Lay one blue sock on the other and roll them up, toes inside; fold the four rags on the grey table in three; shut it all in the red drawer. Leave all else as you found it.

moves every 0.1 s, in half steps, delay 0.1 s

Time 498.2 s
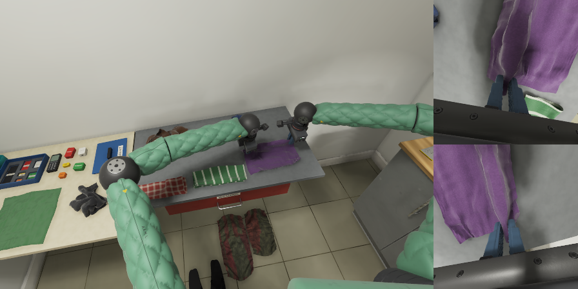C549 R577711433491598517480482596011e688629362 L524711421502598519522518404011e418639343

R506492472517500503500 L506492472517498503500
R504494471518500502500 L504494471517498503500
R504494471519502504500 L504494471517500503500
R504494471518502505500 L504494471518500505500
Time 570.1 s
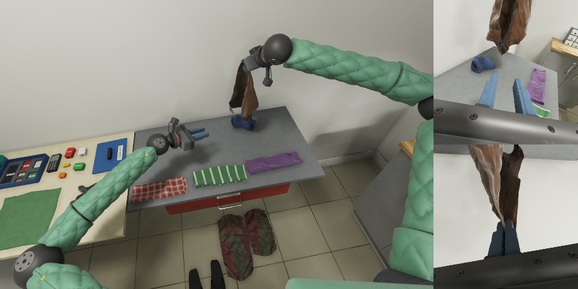C549 R522621455462564567413499451002e659613376 L479675422582526551552500415027e365667288

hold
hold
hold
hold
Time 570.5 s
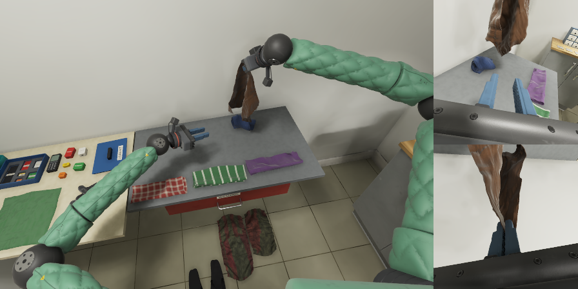C549 R522621455462564567413499451002e659613376 L479675422582526551552500415027e365667288

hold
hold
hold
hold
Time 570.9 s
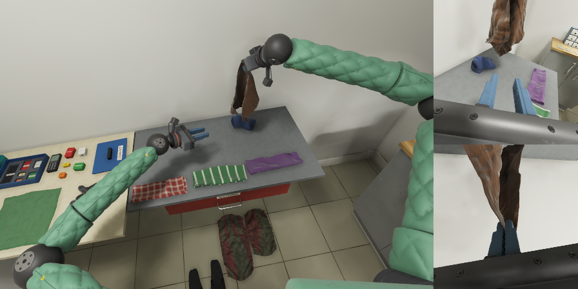C549 R522621455462564567413499451002e659613376 L479675422582526551552500415027e365667288

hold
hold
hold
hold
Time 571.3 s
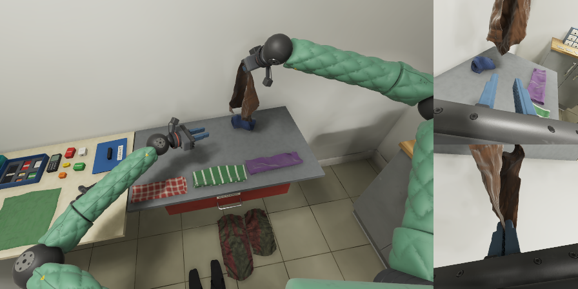C549 R522621455462564567413499451002e659613376 L479675422582526551552500415027e365667288

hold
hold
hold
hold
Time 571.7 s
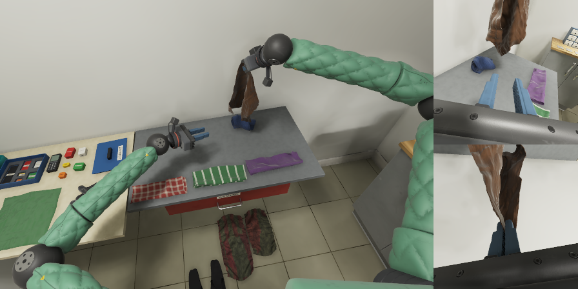C549 R522621455462564567413499451002e659613376 L479675422582526551552500415027e365667288

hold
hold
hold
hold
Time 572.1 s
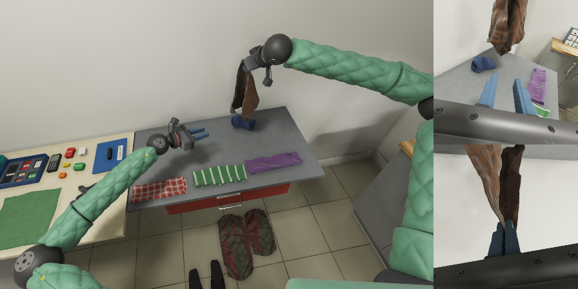C549 R522621455462564567413499451002e659613376 L479675422582526551552500415027e365667288

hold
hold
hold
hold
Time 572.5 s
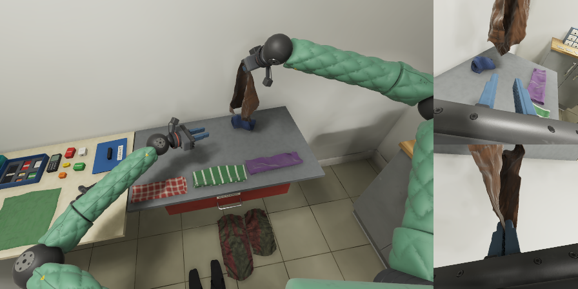C549 R522621455462564567413499451002e659613376 L479675422582526551552500415027e365667288

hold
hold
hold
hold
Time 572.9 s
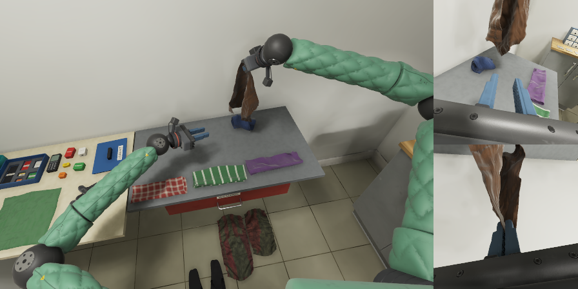C549 R522621455462564567413499451002e659613376 L479675422582526551552500415027e365667288

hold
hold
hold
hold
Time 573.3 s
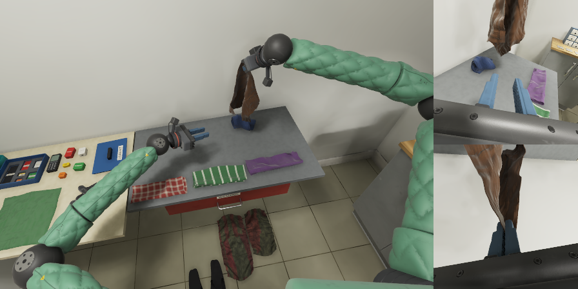C549 R522621455462564567413499451002e659613376 L479675422582526551552500415027e365667288

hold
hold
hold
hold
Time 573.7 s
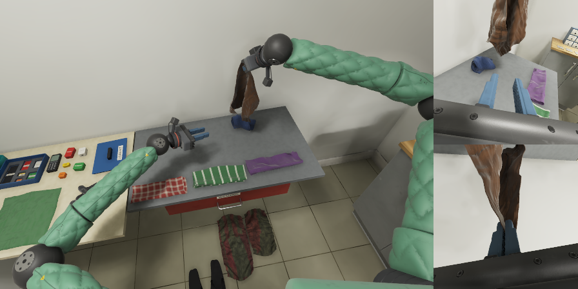C549 R522621455462564567413499451002e659613376 L479675422582526551552500415027e365667288

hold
L528490506499498498500
L555482514501494497500
L567478518502494499500
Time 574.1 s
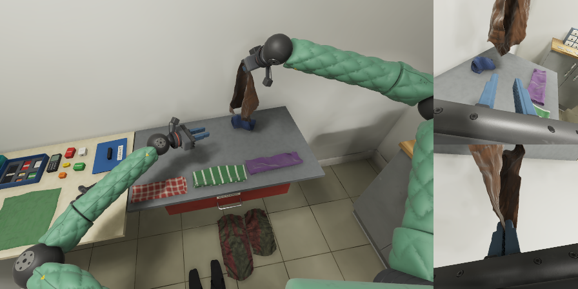C549 R522621455462564567413499451002e659613376 L480675423582525551553500415027e365667290

L564478517502494499497
L563478516502494499500
L563476516502492499500
L560478515502492499500
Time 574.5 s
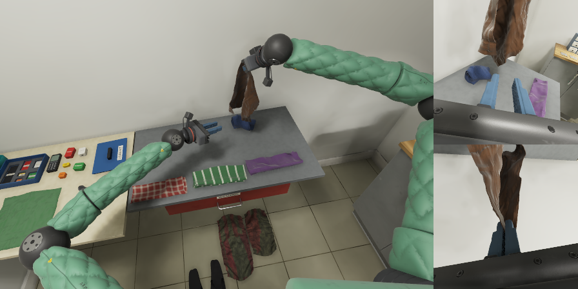C549 R522621455462564567413499451002e659613376 L495671427580524555556500417024e370658299

L562478514501494497500
L563478516502494496500
L556482516502494499500
L534488508
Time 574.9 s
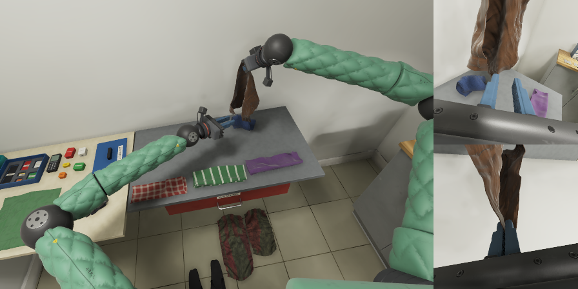C549 R522621455462564567413499451002e659613376 L508667431578521559561499420024e378642308

L514492500500498500500
hold
hold
hold
